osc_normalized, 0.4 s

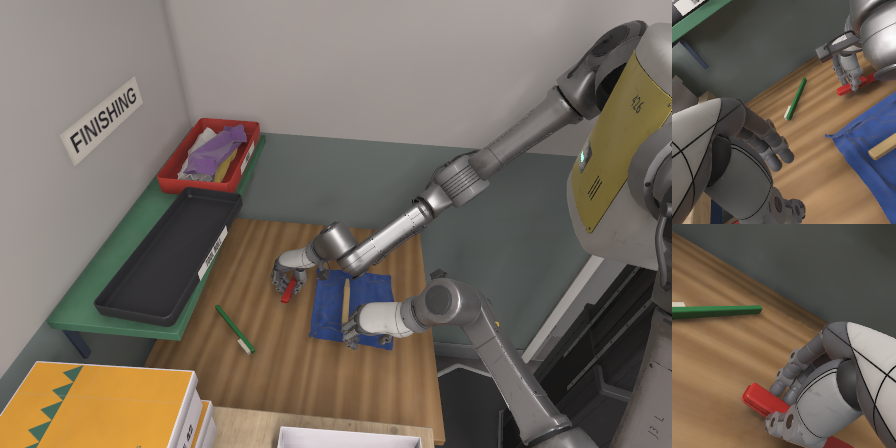R 678 43 42, 6 7 -100, 99 10 7, 16, tips 16 33 134, 25 65 135, 6 65 135, -11 64 132. L 418 184 163, 8 -8 -99, -98 -19 -7, 39, tips 14 -23 135, 25 -78 136, 7 -78 135, -12 -79 131. Base. Camera 363 647 885, 22 -71 -66, -94 -33 4

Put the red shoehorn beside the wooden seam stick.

[-0.061, 0.005, 0.023, -0.001, 0.002, 0.027, 0.99, -0.007, -0.001, 0.002, 0.000, 0.000, 0.000, 0.000, 0.000, 0.000, 0.000, 0.010, 0.003, 0.000, 0.000, 0.000, 0.000, 0.000, 0.000, 0.25, 0.000, 0.000, 0.000, 0.000, 0.000, 0.000, 0.000, 0.000, 0.000, 0.000, 0.000, 0.000, 0.000, 0.000, 0.000]
